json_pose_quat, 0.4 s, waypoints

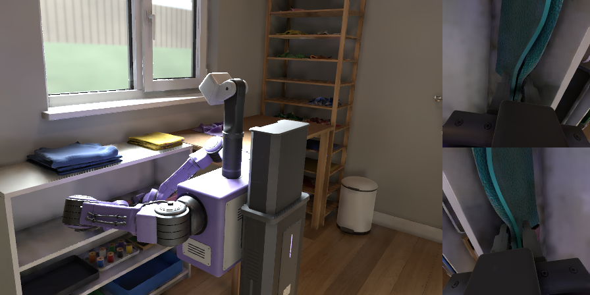R 682 -102 527, 86 -2 -51, 51 -1 86, 22. L 685 81 529, 86 -2 -51, -51 1 -86, 23. Base. Camera -558 876 1243, 58 -78 -25, -80 -60 3
{"right": {"position": [0.682, -0.102, 0.527], "rotation": [0.351, 0.622, 0.609, 0.346], "gripper": 0.022}, "left": {"position": [0.685, 0.081, 0.529], "rotation": [0.345, -0.608, 0.622, -0.352], "gripper": 0.023}, "base": [0.000, 0.000, 0.000]}

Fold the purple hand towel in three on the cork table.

{"right": {"position": [0.685, -0.102, 0.534], "rotation": [0.341, 0.627, 0.614, 0.337], "gripper": 0.034}, "left": {"position": [0.689, 0.081, 0.536], "rotation": [0.337, -0.613, 0.626, -0.344], "gripper": 0.034}}
